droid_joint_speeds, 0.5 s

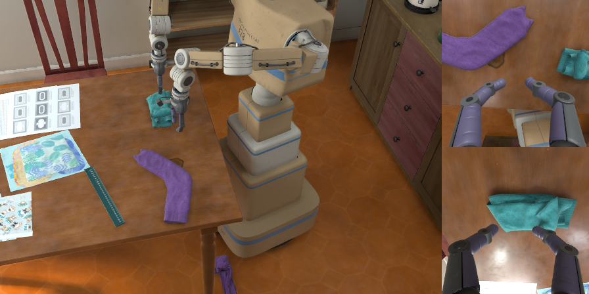R joints 102 20 -116 96 -70 4 96, 407 -211 874, 3 -7 -100, 35 94 -5, 55, tips 0 -36 146, 0 36 146. L joints 108 2 -118 79 -60 16 -107, 462 86 921, 12 -7 -99, -11 -99 6, 30, tips 0 24 146, 0 -23 146. Torso joints 502. Base. Camera 997 1411 2265, -33 -61 -72, -88 47 1

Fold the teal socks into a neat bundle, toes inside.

[0.01, 0.27, 0.00, 0.13, 0.04, 0.01, -0.13, 0.57, 0.000, 0.000, 0.000, 0.000, 0.000, 0.000, 0.00, 0.00, 0.00, 0.00, 0.00, 0.00, 0.00, 0.76, 0.000, 0.000, 0.000, 0.000, 0.000, 0.000, 0.000, 0.000, 0.000, 0.000]
